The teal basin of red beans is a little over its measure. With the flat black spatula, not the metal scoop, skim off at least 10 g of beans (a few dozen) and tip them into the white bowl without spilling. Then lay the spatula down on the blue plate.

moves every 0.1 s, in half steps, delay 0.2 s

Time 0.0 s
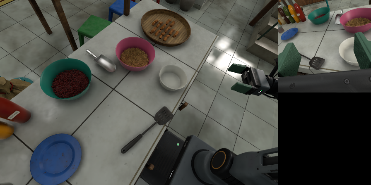C563 R607602323404508526526512596094e613559249

hold
R494502501500502498500
R486504503500506496500
R470508507497510492500
R455512508497516488500
R435518510494524482500
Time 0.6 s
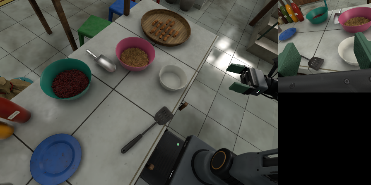C563 R604603324405510529530512595094e612559247

R417524513492530479500
R405528513490536475500
R396532507488542475500
R396534501488546477500
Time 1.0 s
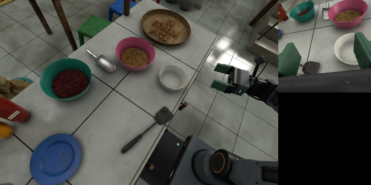C563 R591606326412522542545511588094e605558236

R401534497486546479500
R407532490486544483500
R410532484489544485500
R414534478487546487500
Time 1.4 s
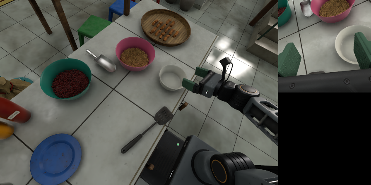C563 R566615327438542567576509565094e609561218

R411536470487550489500
R410538460487552491500
R413538452487554493500
R421538443487554493500
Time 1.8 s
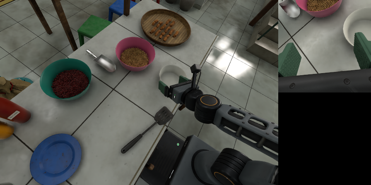C563 R547622322470553579595506532094e618560228

R428540432490554495500
R435540423490554497500
R442538417490554497500
R450538410490554499500
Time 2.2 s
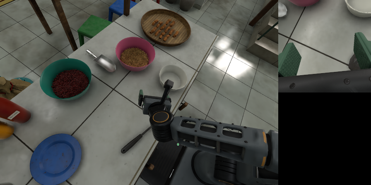C563 R530630309505561579599504490094e599559243

R457538403492552501500
R465536399492550501500
R471532402494548501500
R478528410494542501500
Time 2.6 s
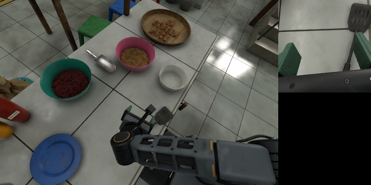C563 R519639288535566567588502452094e576565244

R487524425496534500500
R493518440496526500500
R494512460498518500500
R498506478498512500500
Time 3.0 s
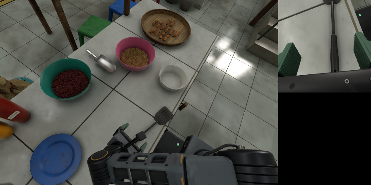C563 R514644269552567552570501429094e563571241

R499502492
hold
hold
hold
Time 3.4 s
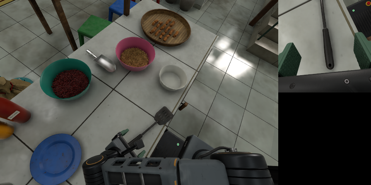C563 R513646264556568547565500424094e560573240

R500502502500500500495
R504508504502500498500
R509518507504500498479
R513534515506500495500
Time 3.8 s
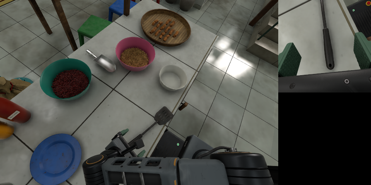C563 R514646264556568547565500424094e560573240

R520548520507500491472
R524560524507500489500
R528564526509500489479
R526560526509500491500
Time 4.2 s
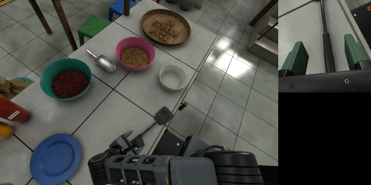C563 R517655268560563550565500424060e558576241

R520552520507500493496
R515540513504500496500
R511528509502500496500
R507516505
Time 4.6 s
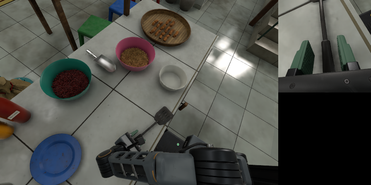C563 R522667273564556554564500424043e552581242

R502510502
R502508502500500500460
R502506502502500498460
R502506502502500498466
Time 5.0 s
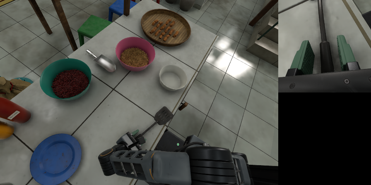C563 R523670273564556554564500423039e550582243

hold
hold
hold
hold
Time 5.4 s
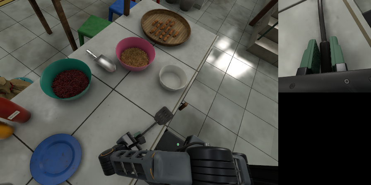C563 R523670273563556553564500424021e550582243

hold
R500498496502494496500
R497490490504488496500
R496472482504480496500
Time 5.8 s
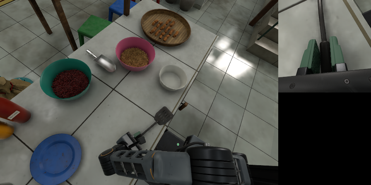C563 R523670273563556554565500424020e550582243

R494460474502474498500
R491452471502464498500
R491450469502456496500
R496456474500452498500
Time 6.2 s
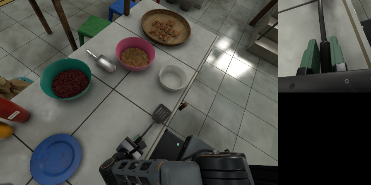C563 R522664269554553565577500436020e554579239

R498464482500450498500
R499470490502450498500
R500474498502450498500
R503474508500450498500
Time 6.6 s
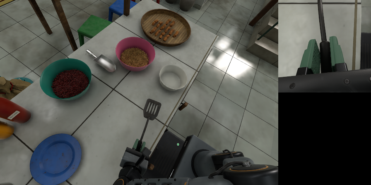C563 R521655264527552581595498469020e565570233

R501472516498450498500
R498470526498450498500
R495470537498450498500
R492472547498450498500
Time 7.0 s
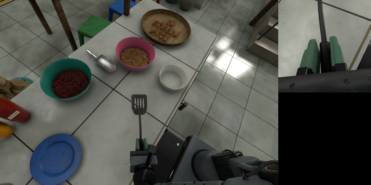C563 R521649266495552585600497508021e580563234

R489474555498450498500
R481478562496452496500
R474482571496452496500
R465484579495450494500
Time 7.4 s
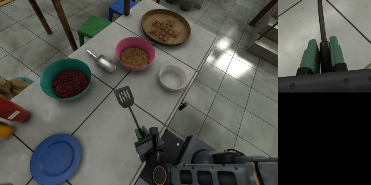C563 R519643277464555576589496546021e597559239

R458482586495450494500
R448480591495452492500
R446482591495458490500
R460486564495474494500
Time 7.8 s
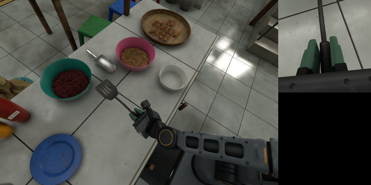C563 R511639295441560555565494576021e603558241

R482492528498490498500
hold
R498496502
hold
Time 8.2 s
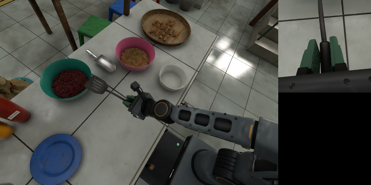C563 R505638305435563543550493586021e596559247

R498498502500500500500
hold
R500498500
hold
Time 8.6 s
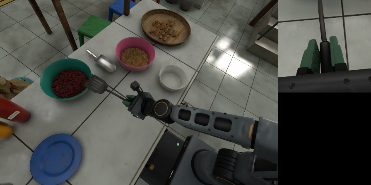C563 R504637306435563543550493586021e596559247

hold
R488494501500496502500
R476488502498492504500
R468484503496490502500
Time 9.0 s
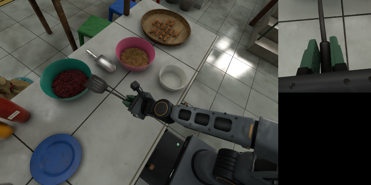C563 R504637306435563543550493586021e596559247

R464480505496490502500
R464480505496488500500
R460480506496488498500
R453478514495484492500
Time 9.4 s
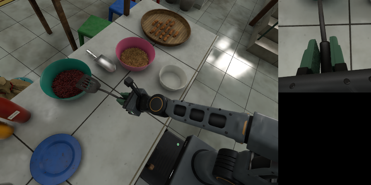C563 R497634307431563536543496590021e593560249

R444474525495480484500
R448474543494482476500
R457476560497488468500
R470478565499492466500
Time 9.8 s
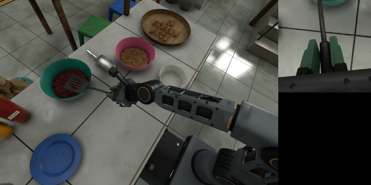C563 R488630310432569525532497595021e586562254

R481478558499492470500
R488480541500492480500
R492486525499494488500
R495492512499496494500
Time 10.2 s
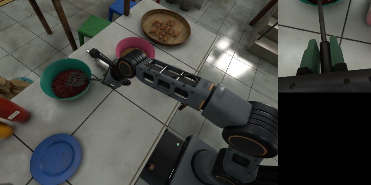C563 R481624324451585518523493597021e573570264

R498496504
hold
hold
hold
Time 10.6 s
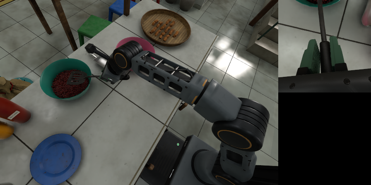C563 R480623326454587517520492598021e570574268

R496506500500500498500
R494514501501498494500
R486526501503496488500
R480534502503496484500
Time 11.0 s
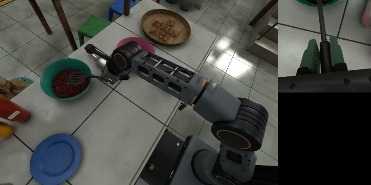C563 R479624326455588517520492598021e569574268

R474544504502496482500
R472546506501498486500
R470544507499500492500
R470540507496502498500
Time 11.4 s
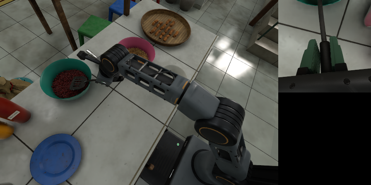C563 R475632327466593517516488598021e562580271

R473536508495506507500
R477534508493508511500
R476532506491508515500
R474534506492506519500
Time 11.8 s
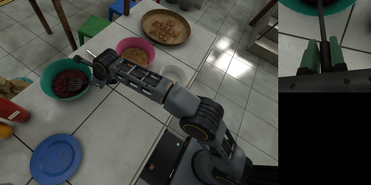C563 R468641329466593515519491598021e555589274

R471530509496504518500
R469526509497504516500
R467520509499502512500
R468514507501500510500
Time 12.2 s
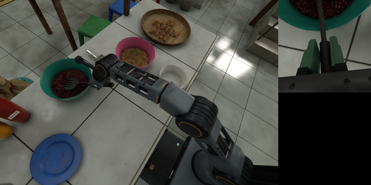C563 R463647331456589512523498597021e554592276

R472506506
R476500504501500506500
R482500504503500508500
R490498503503500512500
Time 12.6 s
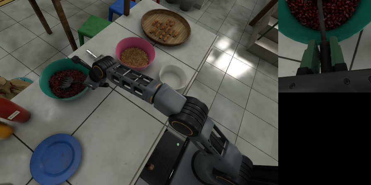C563 R456650333449585513524500597021e551598278

R496496502503500516500
R498496500504500518500
R496494500504500520500
R498496500506500522500
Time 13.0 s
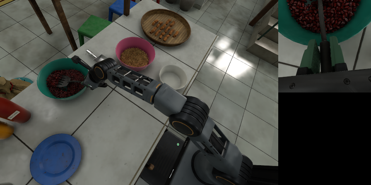C563 R454650333442580514524500597021e551597278

R500498500506500520500
R500496500504500520500
R500496500504500518500
R506492501503500516500
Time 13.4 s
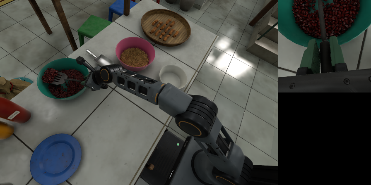C563 R454649333432571517524500597021e554592277

R514490499503500514500
R522488496503500512500
R531486491503500510500
R539484490501500508500
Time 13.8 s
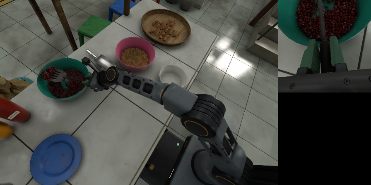C563 R456648333423561519524500597021e557589276

R539484492501500506500
R535486493
R526490494500500502500
R516492495
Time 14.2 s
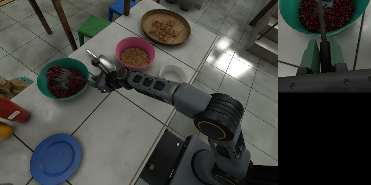C563 R464645331420557520524500597021e563581274

hold
R502498500
hold
hold
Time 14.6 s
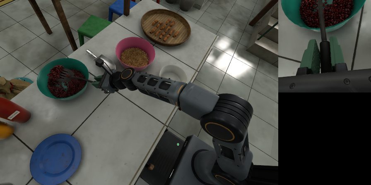C563 R467644330420557520524500597021e566578272

hold
hold
R504504500500500504500
R510506501501500506500
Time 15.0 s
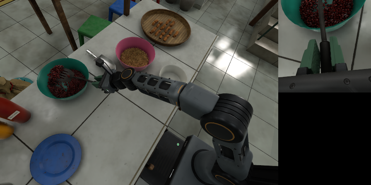C563 R467644330420556520524500597021e566578272

R520504502
R528500503
R538498503500502500500
R546496502
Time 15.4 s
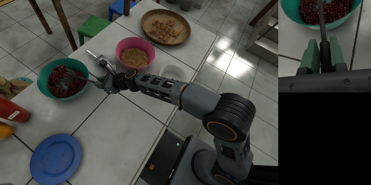C563 R470645330418554520524501597021e567578273

R554494503500502498500
R561492505500502496500
R565494504500502496500
R567496504500502498500
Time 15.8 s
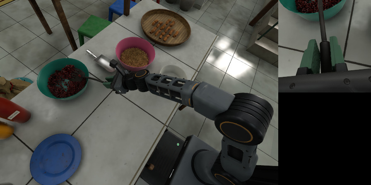C563 R481644330419555521526500597021e573573271

R569498504500504500500
R568498502500504500500
R566498502500504498500
R566498502500504500500
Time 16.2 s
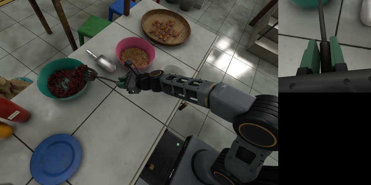C563 R496643331421556523528500596021e581568268

R568498502500504500500
R568498502500504500500
R566498502500504500500
R566498500500506500500
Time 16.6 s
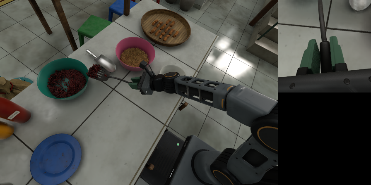C563 R511643331422557525531500595021e589564264

R568498500500506498500
R568498500500506498500
R566498500500506500500
R566498498500506500500
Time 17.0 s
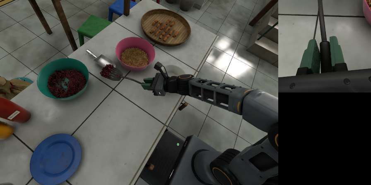C563 R526643331423557529535500594021e595562260

R568498498500506500500
R568498498500506500500
R568498498500508500500
R568500498500508500500
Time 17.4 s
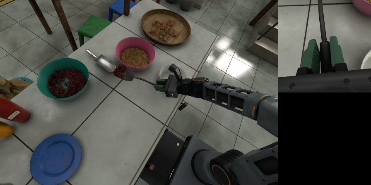C563 R541642330424557532539500592021e601560254

R566502498500508500500
R566502498500508498500
R568502496500508498500
R570504496500508500500
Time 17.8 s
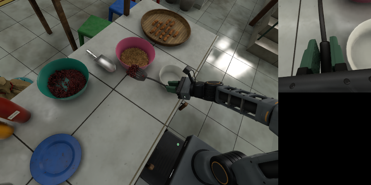C563 R556643329427557537545500590021e605559249

R568506496498510500500
R568506496498510500500
R568506496500510500500
R568506496500510498500
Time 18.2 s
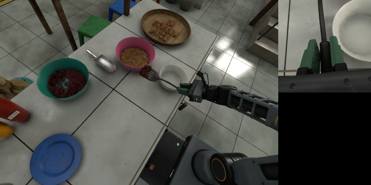C563 R572644328429558541551500586021e607558245

R568504494500510498500
R568504494500512498500
R568502496500512496500
R564500496500510496500
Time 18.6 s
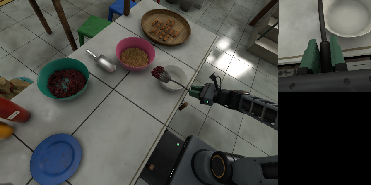C563 R587645326433558546557500582021e607558243

R558500495500510496500
R550502496500510498500
R540504496500508500500
R532504499500506500500
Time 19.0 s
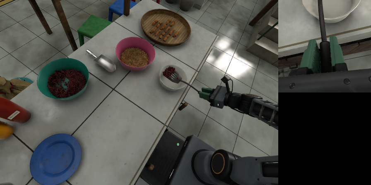C563 R599645325438560551563499578021e608558241

R522504500500504502500
R514506499500502504500
hold
R502502500
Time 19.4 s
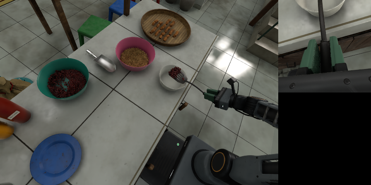C563 R606646324440560554566499575021e608558243

hold
hold
R498498502498500498500
R498496502495500494500
